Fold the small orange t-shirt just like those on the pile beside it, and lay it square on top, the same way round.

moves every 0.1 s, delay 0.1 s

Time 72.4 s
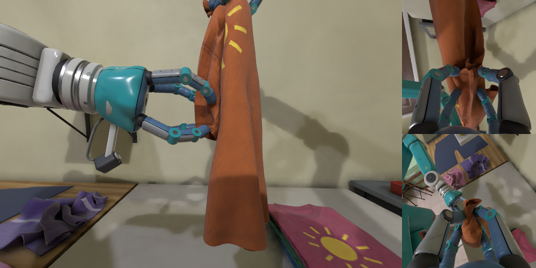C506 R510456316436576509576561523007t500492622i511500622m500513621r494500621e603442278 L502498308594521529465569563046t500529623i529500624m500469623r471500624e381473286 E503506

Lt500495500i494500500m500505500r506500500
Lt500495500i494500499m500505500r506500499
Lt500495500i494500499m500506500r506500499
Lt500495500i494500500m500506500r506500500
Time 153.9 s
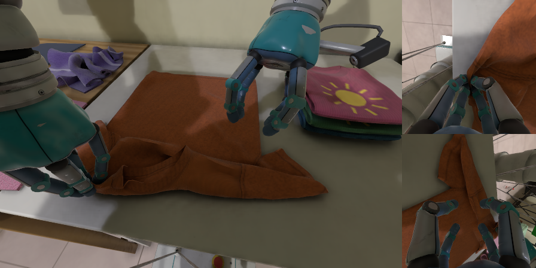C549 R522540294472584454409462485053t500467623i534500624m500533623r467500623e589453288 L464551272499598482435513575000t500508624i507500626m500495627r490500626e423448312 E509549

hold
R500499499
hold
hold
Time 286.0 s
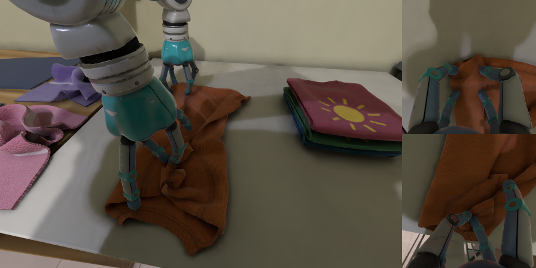C546 R489551288517598495589483458000t500497623i578500621m500510624r422500621e550483287 L490558356500600500581500558053t500533623i533500623m500467623r467500623e436485312 E509546

Rt500477501i512500491m500519501r490500493
Rt500488501m500513502r492500493
R499499500t500496500
R499499500501501501500i502500498m500501500
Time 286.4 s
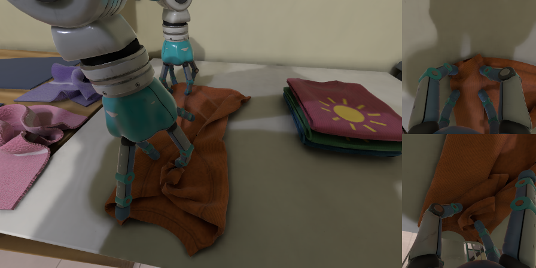C546 R489551288517598495589483458037t500474623i595500610m500524623r406500611e550483287 L490558356500600500581500558053t500533623i533500623m500467622r467500623e436485312 E509546

R498499500r498500498 Lm500500501
R496498500r498500498
R494497501r498500498
R493496501500500501500
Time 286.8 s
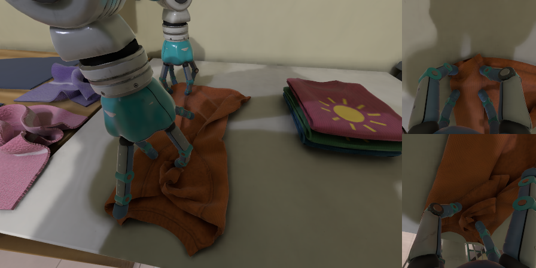C546 R488551288516599496589484457037t500474623i596500609m500525623r407500612e550483287 L490558356500600500581500558053t500533623i533500623m500467623r467500623e436485312 E509546

R495495501r498500498
R497494501501500502500r498500498
R499493502501501502500
R501491503501502502500
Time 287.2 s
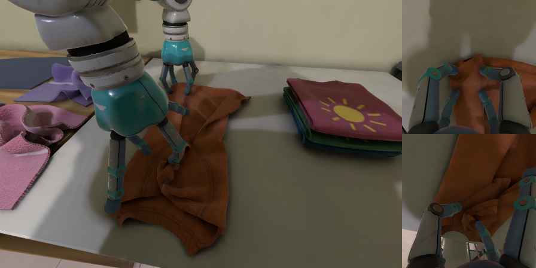C546 R486550289514599496589485457037t500474623i596500608m500525623r409500613e549483287 L490558356500600500581500558053t500533623i533500623m500467623r467500623e436485312 E509546

R502488503501503502500r496500497
R503486504501503502500
R503485504501502502500
R503486504500502502500r497500497
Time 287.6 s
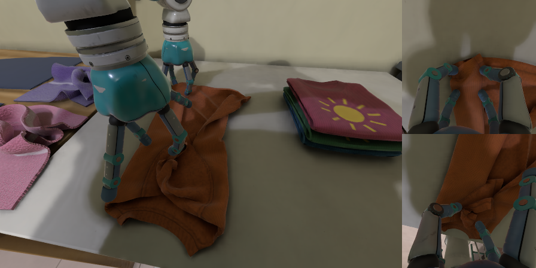C546 R487545291511599497588489453037t500474623i596500608m500525623r408500612e552480288 L490558356500600500581500558053t500533623i533500623m500467623r467500623e436485312 E509546

R504486504r497500497 Lm500499500
R504487504501501501500r497500497 Lr500500499
R503490503501501501500
hold
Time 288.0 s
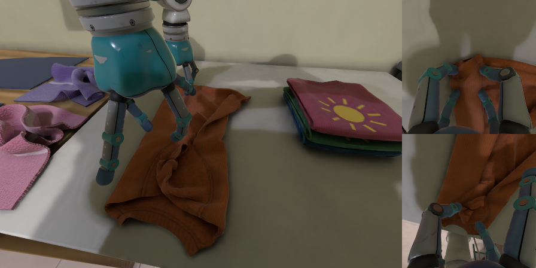C546 R488540293509600498587491451037t500474623i596500608m500525623r407500611e555477289 L490558356500600500581500558053t500533623i533500623m500467623r467500623e436485312 E509546

hold
R500499499 Lr499500501
hold
R506499501t500502499m500497499 L500496500
R517499505500502501500t500509497i497500503m500487495r499500499 L499492499
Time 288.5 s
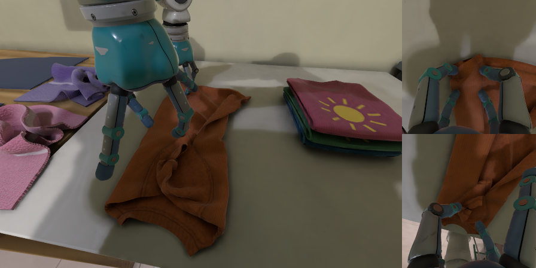C546 R489539293508600498587492451037t500474623i596500608m500525623r407500611e556477289 L490558356500600500581500558053t500533623i533500623m500467623r467500623e436485312 E509546

R525499508t500502499i500500501m500497499r497500497 L498488499
R529499509501502501500t500508497i497500503m500488495r499500499 L498486499r501500500
R530498510501503501500t500498502i501500499m500504503r496500497 L498485499m500501500
R532498511500503502500t500503499i500500499m500496499r497500498 L498485498
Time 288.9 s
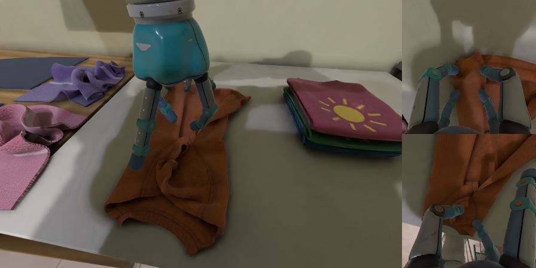C546 R498539296507600498585493449025t500480621i595500610m500518620r407500612e566476290 L489555356500600500581500558053t500533623i533500623m500466623r466500623e434482312 E509546

R533499512500503502500t500497502i502500498m500506503r496500497 L497486497
R533499512501503502500 L497486496
R531499513501503502500t500497502i503500497m500505502 L496486492
R529499515501503502500 L495487486
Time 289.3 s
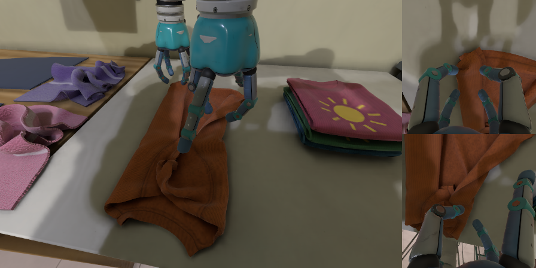C546 R513539302504600499583496444026t500480622i594500611m500519622r405500609e581476289 L488549355500600500581500558052t500533623i533500623m500467623r467500623e431479313 E509546

R526499517501504501500i503500497 L493487479
R521499517500504501500 L492487472
R516499519500503502500 L491487466
R512499521501502501500 L491489461
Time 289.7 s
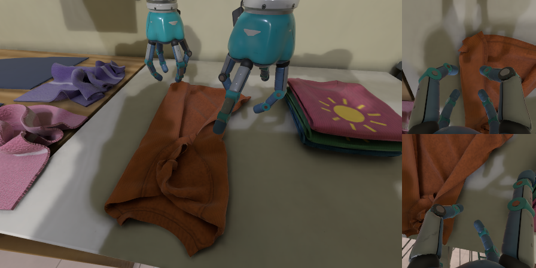C546 R524539309501600500580499440030t500478623i594500611m500521623r404500608e592476287 L485544347500600501581500558052t500533623i533500623m500467623r467500623e422476313 E509546

R509500523501502500500 L491490459
R508501525500502500500 L491492459
R508502526500502500500 L494495461
R508502527500502500500 L499497462
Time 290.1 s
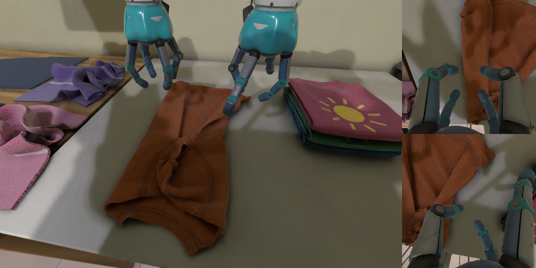C546 R529539319500600500578500437030t500478623i594500611m500521623r404500608e593476287 L481540330500600501581500558052t500533623i533500623m500467623r467500623e412473311 E509546

R508502526501502500500 L506499462500500500500
R507503525501502499500 L515500460
R506504522500502499500 L523501458
R505504519500502500500 L528501458
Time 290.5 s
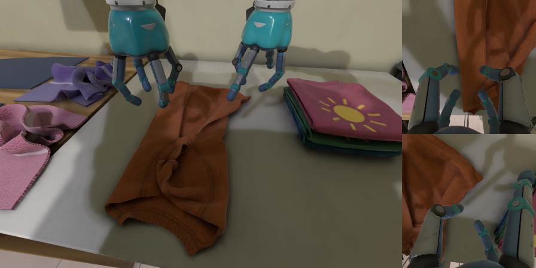C546 R533541331500600500576500435030t500478623i594500611m500521623r404500608e589477288 L483539313500600501581499558052t500533623i533500623m500467623r467500623e411473311 E509546

R504504515 L531501460
R503504510501502500500 L531501463
R501504506 L527502468
R500504504 L522502475
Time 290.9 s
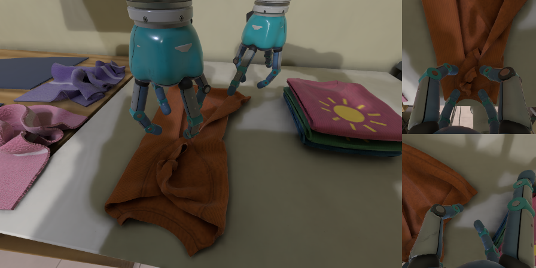C546 R534544338500600500574500433030t500478623i594500611m500521623r404500608e586478288 L495540295500600500581500558052t500533623i533500623m500467623r467500623e426477313 E509546

R500504502 L517503482
R501505502 L511504488
R500505501 L507506492
R500505501 L506508494
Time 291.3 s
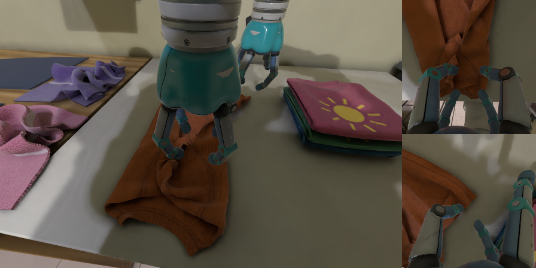C546 R535546340500600500574500432030t500478623i594500611m500521623r404500608e584479288 L503542287500600500581500558052t500533623i533500623m500467623r467500623e436480313 E509546

R500505500 L505509494
R500505500 L504510495
R500505500 L502511497501500500500
R500504500 L502511497
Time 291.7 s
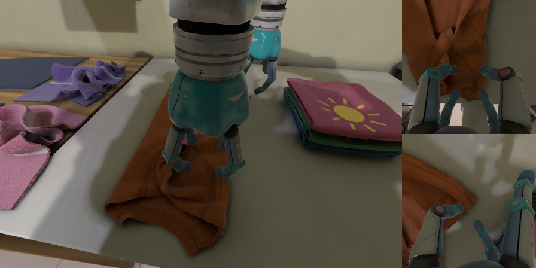C546 R535549340500600500574500433030t500478623i594500611m500521623r404500608e583481288 L505547284500600500581500558052t500533623i533500623m500467623r467500623e439483312 E509546

R500504500 L502511497
R500504500 L501510498
R500502499 L500507499
R500500499
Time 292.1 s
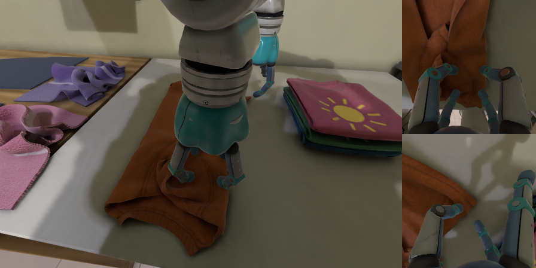C546 R535552341500600500574500432030t500478623i594500611m500521623r404500608e582482288 L506552283500600500581500558052t500533623i533500623m500467623r467500623e440487311 E509546

hold
hold
L497499500
L495500500
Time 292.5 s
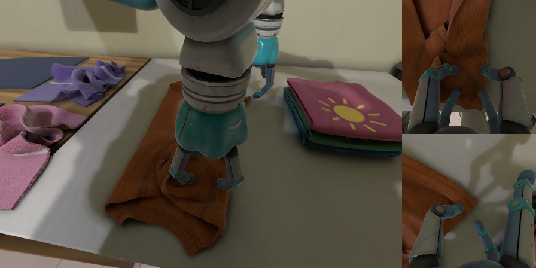C546 R535552341500600500574500432030t500478623i594500611m500521623r404500608e582483288 L506553284500600500581500558052t500533623i533500623m500467623r467500623e440487311 E509546

L493501500
L493500501
L492500501
L491501500500501500500
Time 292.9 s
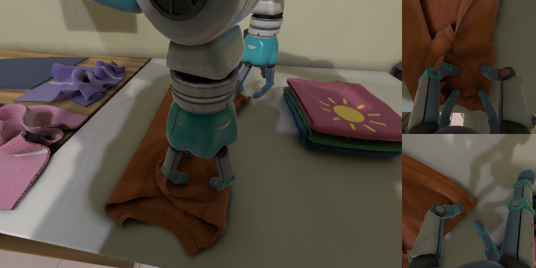C546 R535552341500600500574500432030t500478623i594500611m500521623r404500608e582483288 L503554284500600500581500558052t500533623i533500623m500467623r467500623e437487311 E509546

L491501500
L491500501
L490500501
L489501501
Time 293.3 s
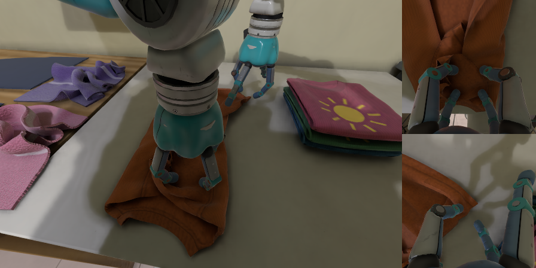C546 R535552341500600500574500432030t500478623i594500611m500521623r404500608e582483288 L499554285500600500582500558052t500533623i533500623m500467623r467500623e433487311 E509546

L489501501
L489501500
L489501500
L489501501
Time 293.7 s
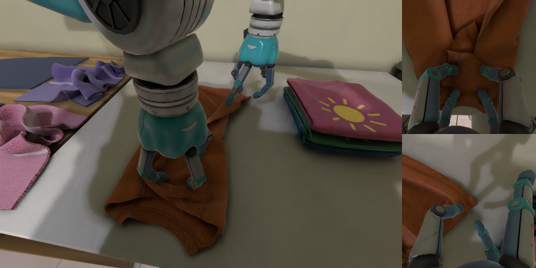C546 R535552341500600500574500432030t500478623i594500611m500521623r404500608e582483288 L494555285500600500582500558052t500533623i533500623m500467623r467500623e429487311 E509546

L489500501
L489500501e490496500
L490500501
L491500501
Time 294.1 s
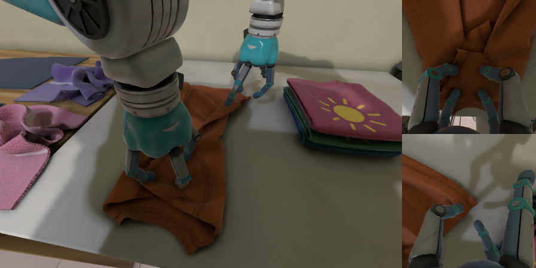C546 R535552341500600500574500432030t500478623i594500611m500521623r404500608e582483288 L489556286500600501582500558052t500533623i533500623m500467623r467500623e424486311 E509546

L490500500499500500500
L491500500
L492500500
L492500499
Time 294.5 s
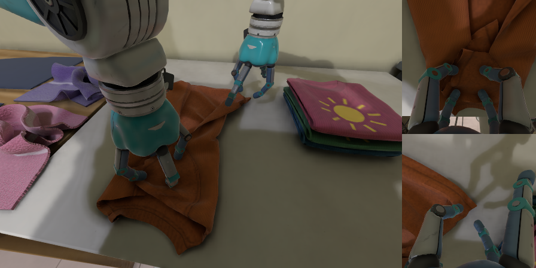C546 R535552341500600500574500432030t500478623i594500611m500521623r404500608e582483288 L486557287500600500582500558052t500533623i533500623m500467623r467500623e419486311 E509546

L493500499
L494500500
hold
L499499499m500499500
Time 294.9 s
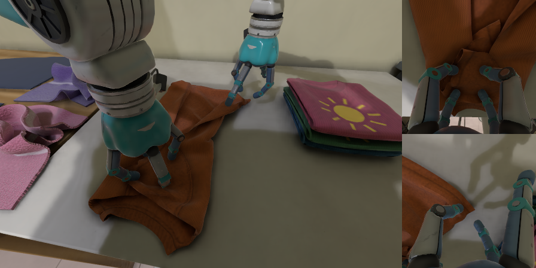C546 R535552341500600500574500432030t500478623i594500611m500521623r404500608e582483288 L483557287500600500582500558052t500533623i533500623m500467623r467500623e416485310 E509546

hold
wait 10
R498499497
R497500495
R496502495500501500500
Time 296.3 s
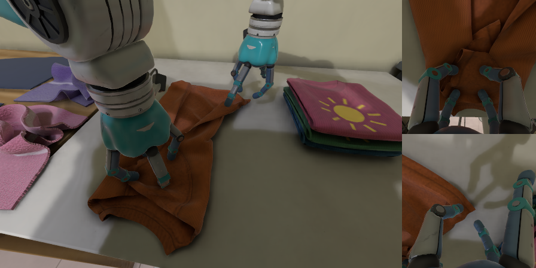C546 R534552340500600500574500432030t500478623i594500611m500521623r404500608e582483288 L483557287500600500582500558053t500533623i533500623m500467623r467500623e416485310 E509546

R496503495
R496504494500501500500
R497504495
R497505496
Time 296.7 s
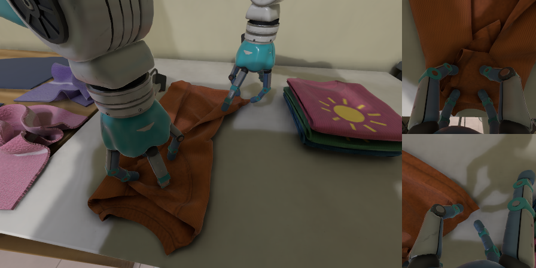C546 R533554338500600500573500431030t500478623i594500611m500521623r404500608e582484288 L483557287500600500582500558053t500533623i533500623m500467623r467500623e416485310 E509546

R497505497
R498504498
R500504498
R500502499
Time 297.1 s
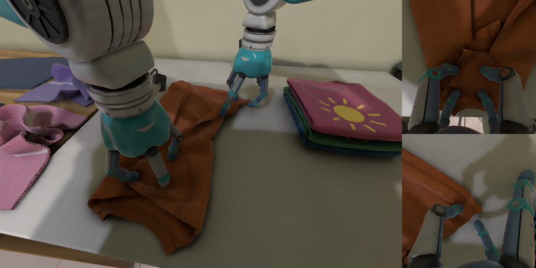C546 R532557337500600500573500431030t500478623i594500611m500521623r404500608e581485288 L483557287500600500582500558053t500533623i533500623m500467623r467500623e416485310 E509546

hold
hold
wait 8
Rt500505500i503500497m500496500
hold
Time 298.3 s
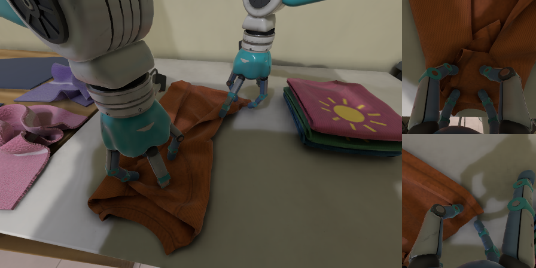C546 R532557337500600500573500431030t500478623i594500611m500521623r404500608e581486287 L483557287500600500582500558053t500533623i533500623m500467623r467500623e416485310 E509546

Rt500505500m500496500
Rt500505500m500495500
Rt500505500i503500497
Rt500505500m500495500
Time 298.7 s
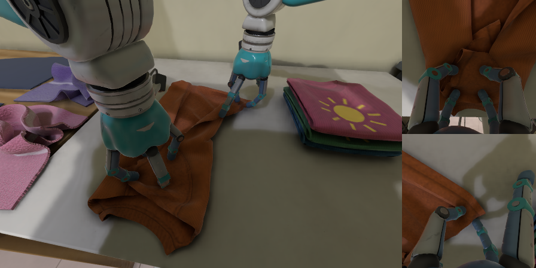C546 R532557337500600500573500431019t500485623i593500611m500516623r404500608e581486287 L483557287500600500582500558053t500533623i533500623m500467623r467500623e416485310 E509546

R500499499t500505500m500495500
R500500499t500505500m500495500
R500501499t500506500m500495500
R500501499t500506500m500494500
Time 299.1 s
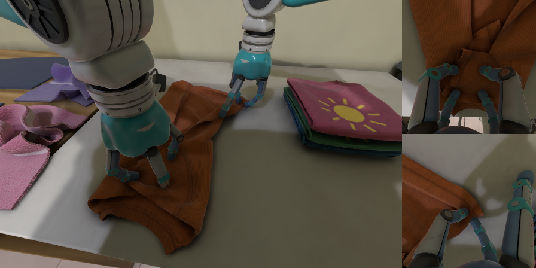C546 R532558337500600500573500431008t500490624i593500611m500512623r404500608e581486287 L483557287500600500582500558053t500533623i533500623m500467623r467500623e416486310 E509546

R500502499t500506499m500494499
Rt500506499m500493499
Rt500504499m500493500
R501501498t500503498m500495497
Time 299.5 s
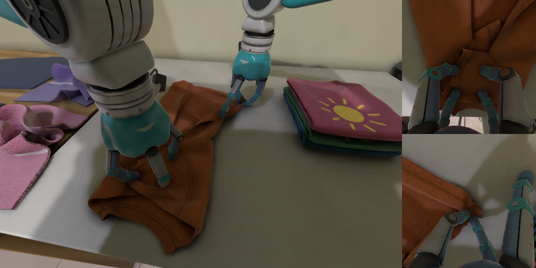C546 R532558338500600501573500431001t500495624i593500611m500509625r404500608e581486288 L483557287500600500582500558053t500533623i533500623m500467623r467500623e416486310 E509546

Rt500508496i502500498m500489494r502500502
Rt500513493i499500501m500484490r505500504
R500501499i496500503
Ri495500504r505500504
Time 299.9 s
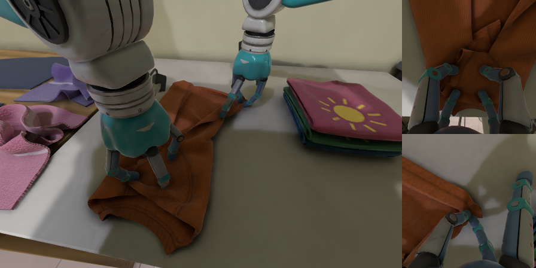C546 R532558337500600500573500431000t500495624i592500613m500508625r407500611e581486288 L483557287500600500582500558053t500533623i533500623m500467623r467500623e416486310 E509546

Ri495500504r505500504
Ri495500503r505500504
Ri497500502r506500504
Ri498500501r506500504
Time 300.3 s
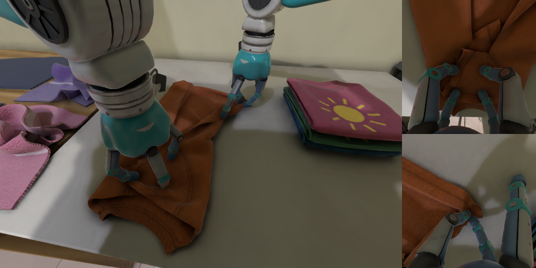C546 R532558337500600500573500431000t500495624i585500617m500509625r412500615e581486288 L483557287500600500582500558053t500533623i533500623m500467623r467500623e416486310 E509546

Ri496500502r505500503
Rr505500503
Ri496500502r504500502
Ri496500502r504500502
Ri496500502r504500502
Ri496500502r504500502
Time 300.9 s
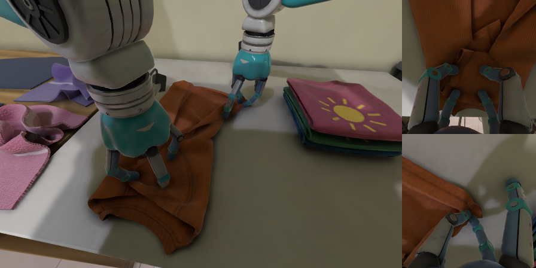C546 R532558337500600500573500431000t500495624i579500620m500509625r420500620e581486288 L483557287500600500582500558053t500533623i533500623m500467623r467500623e416486310 E509546

hold
Ri497500501
Rr502500501
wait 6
Rt500517490i503500499m500476485r499500499
Rt500523483m500467474
Rt500525482i502500499m500465472
Ri499500500r501500500
hold
hold
R500497500
R499495500499499500500
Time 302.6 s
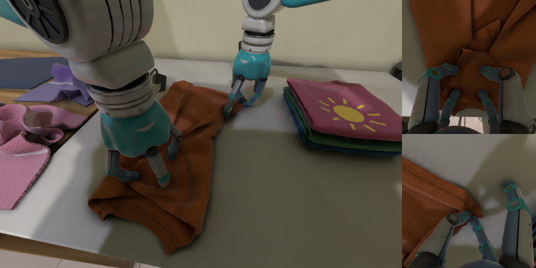C546 R532558337500600500573500431000t500496624i576500621m500509625r424500621e581486288 L483557287500600500582500558053t500533623i533500623m500467623r467500623e416486310 E509546

R499493500500498500500
R498491501500497500500
R498490501500497500500
R497490501500497500500
